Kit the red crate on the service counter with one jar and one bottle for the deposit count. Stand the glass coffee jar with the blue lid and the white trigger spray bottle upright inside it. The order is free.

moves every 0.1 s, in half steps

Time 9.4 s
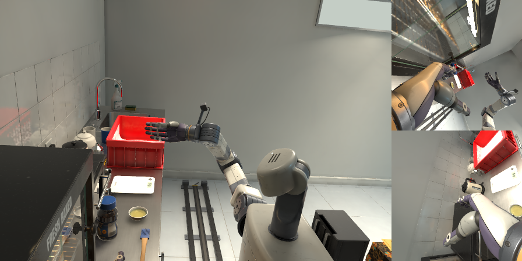C520 R464598523405487473470536588096t515488623i521606624m504606625r487607622l472604602e548651564 L476642398528487595595489471096t515512623i521394624m504394625r487393622l472396602e522721339

hold
R500498500 L500498500
R500490500e500490500 L500490500e500490500
R500480500e500480500 L500480500e500480500
R500470500e500470500 L500470500e501470501
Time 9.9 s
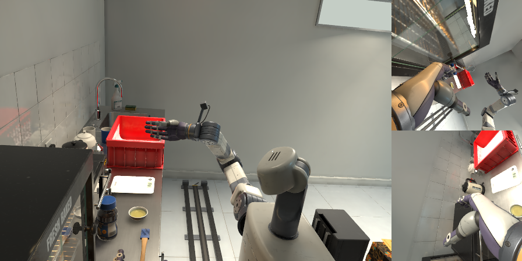C520 R464596523405487473470536588096t515488623i521606624m504606625r487607622l472604602e548649564 L476639398528487595595489471096t515512623i521394624m504394625r487393622l472396602e522719339

R500462500e500462500 L500462500e500462500
R500452500e503452500 L500452500e496454499
R500446500e503446500 L500448500e493450496
R500450500e503448500 L500450500e494452497
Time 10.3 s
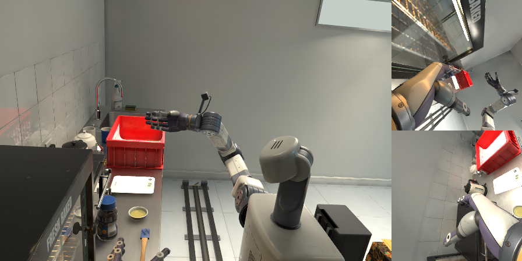C520 R464586523405487473470536588096t515488623i521606624m504606625r487607622l472604602e549639564 L476630398528487595595489471096t515512623i521394624m504394625r487393622l472396602e521709339

R500458500e500456500 L500456500e499456499
R500458500e500460500 L500458500e500458500
R500458500e500458500 L500458500e501458501
R500456500e500456500 L500456500e500456500
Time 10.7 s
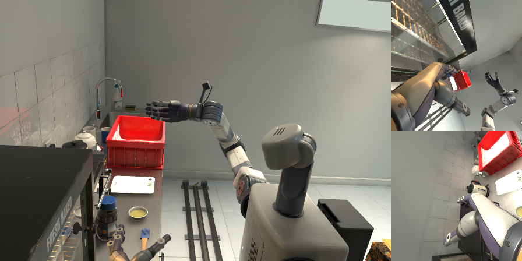C520 R464577523405487473470536588096t515488623i521606624m504606625r487607622l472604602e549630564 L476620398528487595595489471096t515512623i521394624m504394625r487393622l472396602e521700338

R501458499e500460500 L500460500e501458501
R500458500e500458500 L500458500e500458500
R500460500e500460500 L500458500e500460500
R500460500e500460500 L500458500e500458500
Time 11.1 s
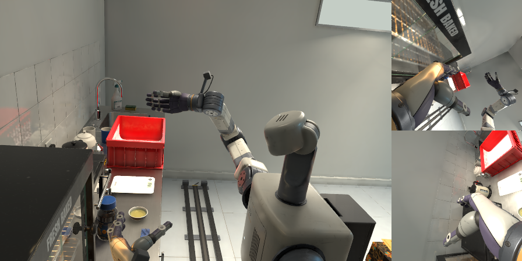C520 R464568523405487473470536588096t515488623i521606624m504606625r487607622l472604602e549621564 L476611398528487595595489471096t515512623i521394624m504394625r487393622l472396602e521691338

R500458500e500458500 L500460500e500460500
R500458500e500458500 L500460500e501460501
R500458500e500458500 L500458500e500458500
R500460500e500462500 L500460500e503460500
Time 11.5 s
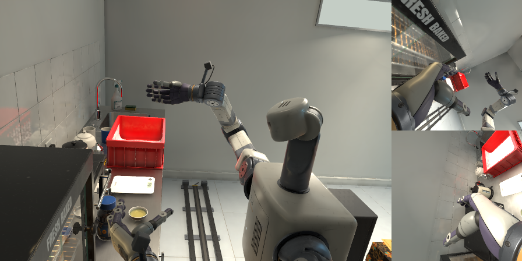C520 R464559523405487473470536588096t515488623i521606624m504606625r487607622l472604602e549612564 L476603398528487595595489471096t515512623i521394624m504394625r487393622l472396602e521683339

R500462500e500462500 L500460500e501460501
R500460500e500460500 L500460500e501460501
R500458500e500458500 L500458500e500458500
R500458500e500458500 L500458500e500458500
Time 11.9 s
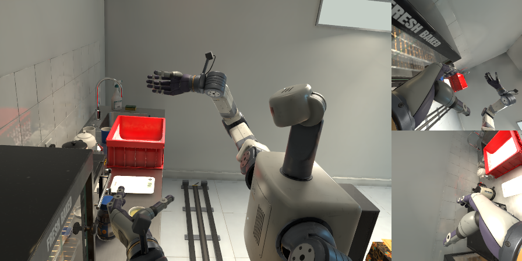C520 R464551523405487473470536588096t515488623i521606624m504606625r487607622l472604602e549603564 L476594398528487595595489471096t515512623i521394624m504394625r487393622l472396602e521674339

R500460500e500460500 L500458500e501458501
R500458500e500458500 L500458500e500458500
R500458500e500458500 L500458500e501458499
R500464500e497466500 L500464500e506462500
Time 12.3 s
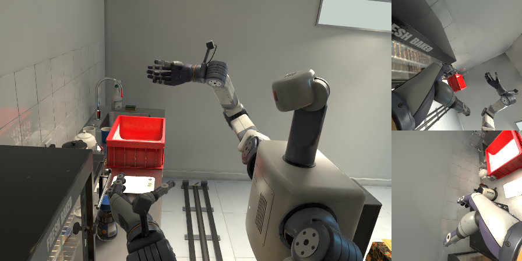C520 R464542523405487473470536588096t515488623i521606624m504606625r487607622l472604602e549595564 L476585398528487595595489471096t515512623i521394624m504394625r487393622l472396602e521665339

R500474500e494476500 L500474500e511470503
R500484500e497486500 L500484500e509482503
hold
hold
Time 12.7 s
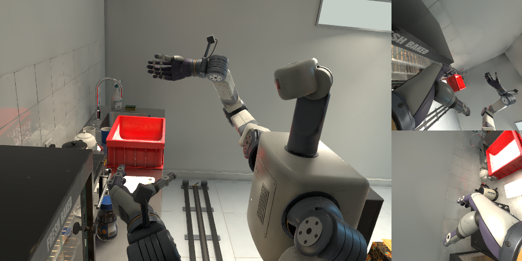C520 R464538523405487473470536588096t515488623i521606624m504606625r487607622l472604602e548591564 L476582398528487595595489471096t515512623i521394624m504394625r487393622l472396602e523661339

hold
hold
hold
hold
Lr500504501
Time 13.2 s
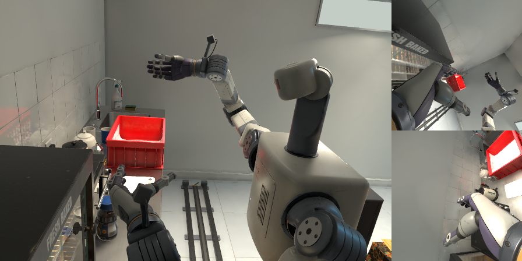C520 R464538523405487473470536588096t515488623i521606624m504606625r487607622l472604602e548591564 L476582398528487595595489471096t515512623i521394624m504394625r487393622l472396602e522661339

Li501500500m501500500r500524499l501512505
Li502500500m502500500r501558481l505543504
Li502500500r502559455l507563480
Lr502538451l505550456
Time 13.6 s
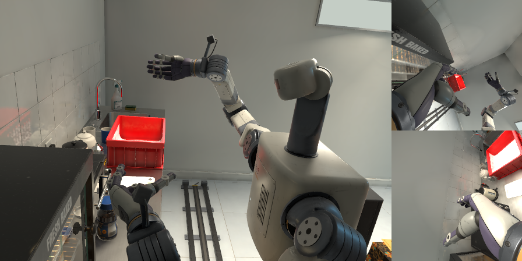C520 R464538523405487473470536588096t515488623i521606624m504606625r487607622l472604602e548591564 L476582398528487595595489471096t515512623i523395624m506394625r489456591l477452596e522661339

Lr502511468l503522458
hold
hold
Lr500500498l501500498
Lr500499495l500499496 B500496500
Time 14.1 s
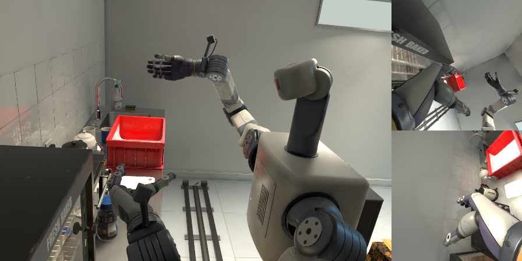C520 R464538523405487473470536588096t515488623i521606624m504606625r487607622l472604602e548591564 L476582398528487595595489471096t515512623i523394624m506394625r490461570l479462563e522661339

Lr500499496l500499497 B500490501
Lr500500498 B500484502
Lr500500499 B500478503
B500472504
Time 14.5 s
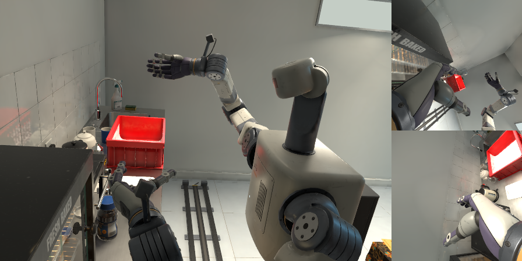C520 R463538527405487473470536588096t515488623i521606624m504606625r487607622l472604602e547591570 L476582403527487595595489472096t515512623i523394624m506394625r490460567l479461560e522661345

B500467504
B500462505
B499456506
B499451507
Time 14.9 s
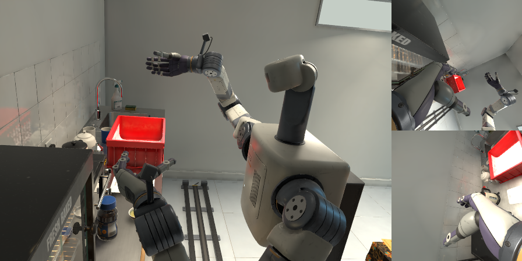C520 R460538542405487471468536588096t515488623i521606624m504606625r487607622l472604602e544591585 L475582417526487596596489473096t515512623i523394624m506394625r490460566l479461560e522661360

B499447507
B499443507
B498439507
B497436508
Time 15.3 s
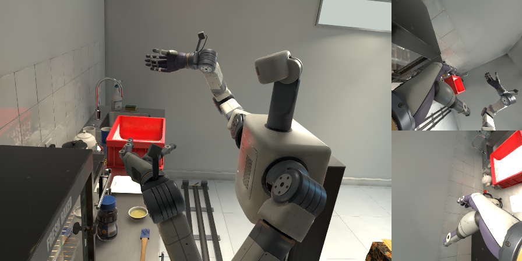C520 R456538564406487469466536587096t515488623i521606624m504606625r487607622l472604602e539591609 L473582440524487596596489475096t515512623i523394624m506394625r490460566l479461560e522661383

B497433509
B497431509
B496427509
B496426509
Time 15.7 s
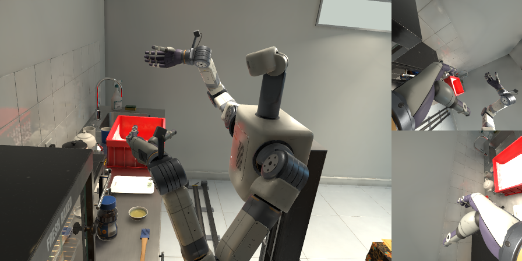C520 R452538590407487467464536586096t515488623i521606624m504606625r487607622l472604602e533591637 L472582467521487597597489478096t515512623i523394624m506394625r490460566l479461560e522661411

B495426510
B494426510
B494425510
B494427509
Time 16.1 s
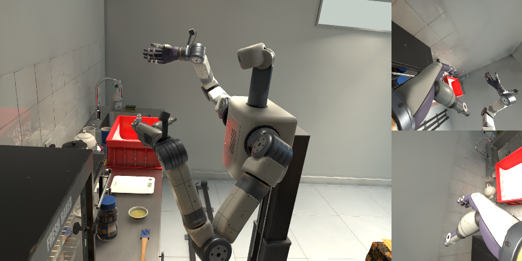C520 R447538619408487464462536585096t515488623i521606624m504606625r487607622l472604602e527591668 L471581496518487598597489480096t515512623i523394624m506394625r490460566l479461560e522661442

B493427509
B492428509
B492431509
B492433509
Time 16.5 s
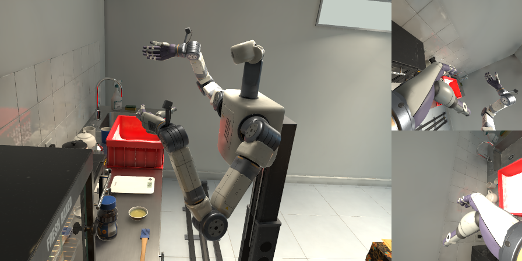C520 R442538647409487462459536584096t515488623i521606624m504606625r487607622l472604602e521591697 L469581525515487598598489483096t515512623i523394624m506394625r490460566l479461560e523661471

B492436508
B492439508
B492443507
B493447507
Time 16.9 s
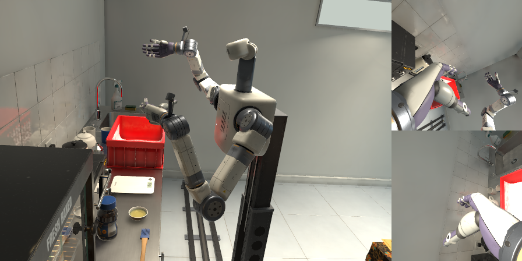C520 R438538670410487459457536583096t515488623i521606624m504606625r487607622l472604602e515591723 L468581549513487598598489485096t515512623i523394624m506394625r490460566l479461560e523661497

B493452506
B493457506
B494462505
B495467504
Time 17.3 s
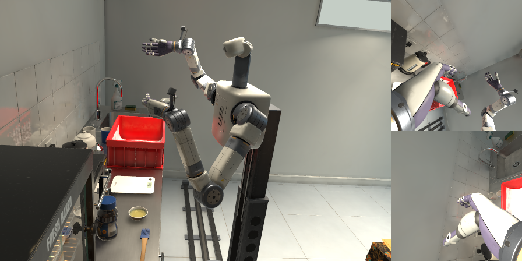C520 R435538687410487458456536582096t515488623i521606624m504606625r487607622l472604602e512591741 L468581566511487599599489487096t515512623i523394624m506394625r490460566l479461560e523661515

B495472504
B496478503
B497484502
B499490501
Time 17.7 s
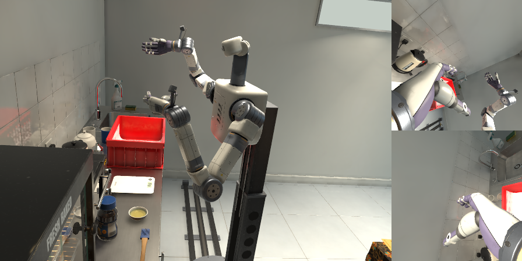C520 R434538696411487457455536582096t515488623i521606624m504606625r487607622l472604602e510591750 L467581576511487599599489488096t515512623i523394624m506394625r490460566l479461560e523661525

hold
hold
hold
hold
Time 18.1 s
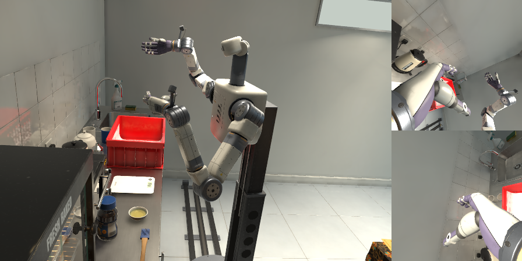C520 R433538696411487457455536582096t515488623i521606624m504606625r487607622l472604602e509591751 L467582575511487599599489488096t515512623i523394624m506394625r490460566l479461560e523661525

hold
hold
hold
hold
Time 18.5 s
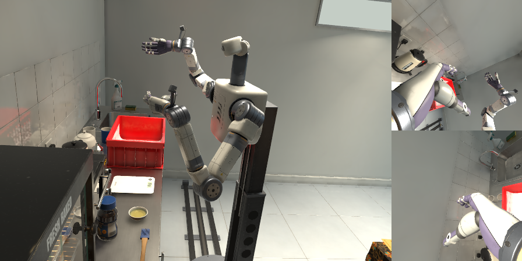C520 R434538697411487457455536582096t515488623i521606624m504606625r487607622l472604602e509591751 L467581576511487599599489488096t515512623i523394624m506394625r490460566l479461560e523661525

hold
hold
hold
L496520484497488494500t500497501i500503501m500501500
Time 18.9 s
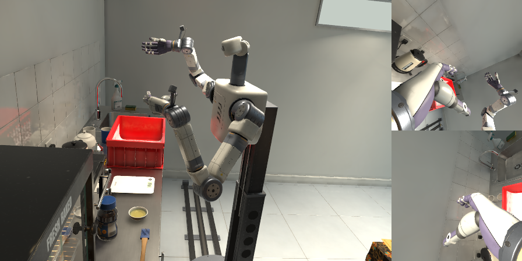C520 R434538696411487457455536582096t515488623i521606624m504606625r487607622l472604602e509591751 L467581576511487599599489488096t515512623i523394624m506394625r490460566l479461560e523661525

L488544466491474489500t500493502i500506502m500504501r500500498l500500498
L485566446489460483500t500498501i500503501m500501500r499500500l500500499
L484576436486454480500i501499500m500501500
L482584432483450478500r500500501l500500501e575518484
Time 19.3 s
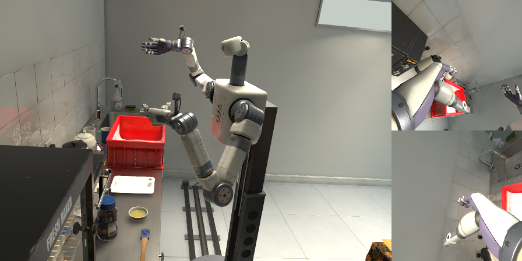C520 R433538696411487457455536582096t515488623i521606624m504606625r487607622l472604602e509591751 L463594566484495599597478514096t515509624i523398626m506396626r490460566l479461559e536664521

L480584435481450476500e565514488
L477584438479450476500e556510491
L475584437479450476500
L475582437479452476500
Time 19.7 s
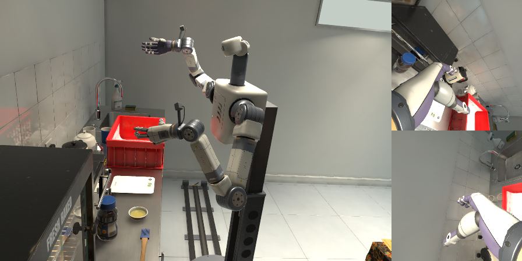C520 R433538696411487457455536582096t515488623i521606624m504606625r487607622l472604602e509591751 L457612552451514586580468550096t515510624i524397625m506396626r490460566l479461560e548667519

L475582437477452475500
R499500499 L475580439476452476500
L474582441473452476500
L473584442473454476500
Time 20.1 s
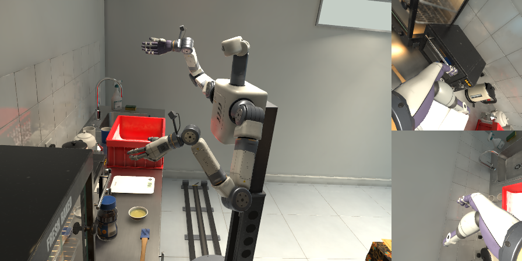C520 R433538696411487457455536582096t515488623i521606624m504606625r487607622l472604602e509591751 L451630538430537561552467579096t515510624i524397625m506396626r490460566l479461560e552668520

L471582441473454476500
L471582441470456476500
L470584439467456476500
L470584439467458476500e476502513
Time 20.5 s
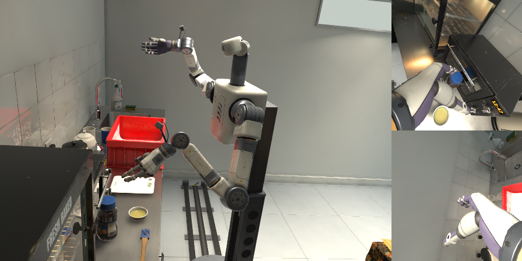C520 R433538696411487457455536582096t515488623i521606624m504606625r487607622l472604602e509591751 L445649524424559527519480596096t515510624i524397625m506396626r490460566l479461560e550669522

L471580444467460479500e472500512
L476564456473468485500e475500512
L481548468480476489500
L491522483489488494500
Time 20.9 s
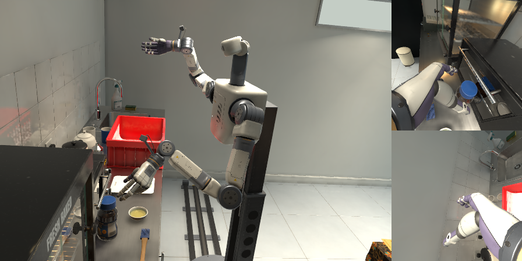C520 R433538696411487457455536582096t515488623i521606624m504606625r487607622l472604602e509591751 L440663513429570497494498600096t515510624i524397625m506396626r490460566l479461560e545669525

L499508493
hold
L500500500
L497504500t500493501i500504501m500505500
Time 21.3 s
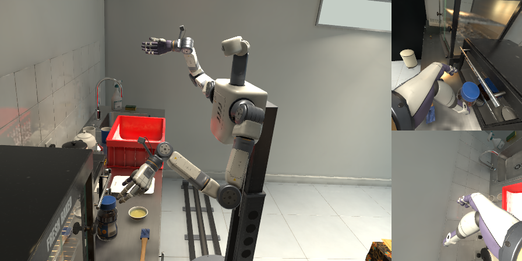C520 R433538696411487457455536582096t515488623i521606624m504606625r487607622l472604602e509591751 L440664512429570495493500600096t515510624i524397625m506396626r490460566l479461560e545669525

L480520495501498499500i500504501m500510500
L465538490t500494500i500503500m500504500
L452548489t500496500i500499499m500505500
L453550490
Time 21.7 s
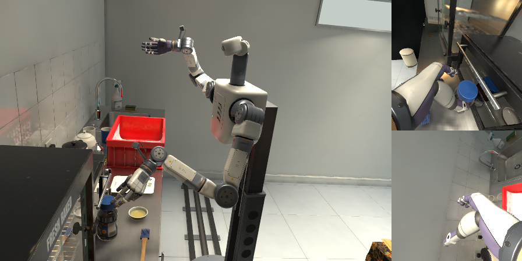C520 R433538696411487457455536582096t515488623i521606624m504606625r487607622l472604602e509591751 L434671510430571494492500600083t515502625i524405627m506403626r490460566l479461560e541669527

L459544493i500496498e479496504
L467532496t500497500i500493498
L483518497t500490501i500497499m500504500r500500498l500500498
L494506500t500501500i500496498m501500500r500499500l501500500
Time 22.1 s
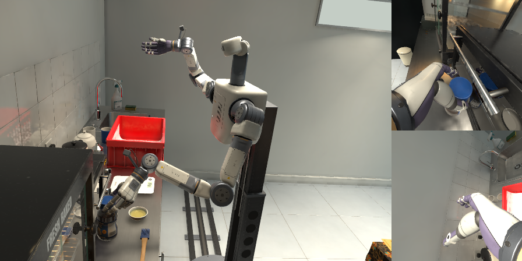C520 R433538696411487457455536582096t515488623i521606624m504606625r487607622l472604602e509591751 L427678509430571494492500600077t515498625i523404627m506406626r490460566l478461559e538668528

Lr500500501
Lm500498500r500500501l500500501
Lm500504500
Lt500502500i501496498
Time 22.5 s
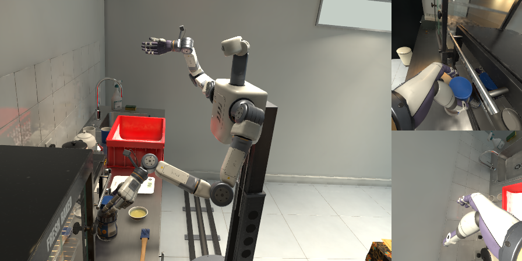C520 R433538696411487457455536582096t515488623i521606624m504606625r487607622l472604602e509591751 L427678509430571494492500600079t515501625i523405627m506408626r490460566l478461560e538668528

Li501493498m500505500
Li501491498m500505500
Lt500501500m500505500
Lt500501500m500505500
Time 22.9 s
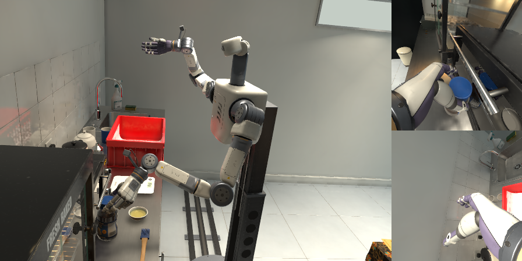C520 R433538696411487457455536582096t515488623i521606624m504606625r487607622l472604602e509591751 L427678509430571494492500600082t515503625i524397625m506414626r490460566l478461560e538668528

Lt500501500m500505500
Lt500501500m500505500
Lt500501500m500505500
Lm500505500
